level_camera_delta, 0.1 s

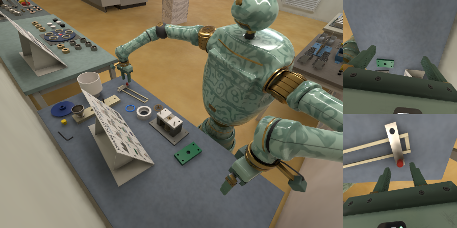R -277 728 1015, 0 100 0, -83 0 57, 46. L 231 463 190, 0 100 -1, -86 0 -51, 110. Base. Camera 792, 5 73 69, 100 -7 0

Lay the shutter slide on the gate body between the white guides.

R501504499500500500500 L500500500500500500500 B500500500
